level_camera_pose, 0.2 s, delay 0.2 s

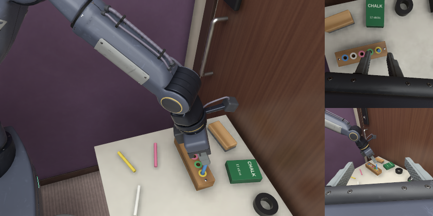R 58 346 32, 37 15 92, 93 -1 -38, 110. L 141 557 368, 38 93 0, 4 -1 -100, 34. Camera 1490, 5 74 67, 100 -7 0
R514587258537515592593499462110 L535639342538593500504499400034

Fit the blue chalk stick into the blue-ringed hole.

L537640341537593501501500400031
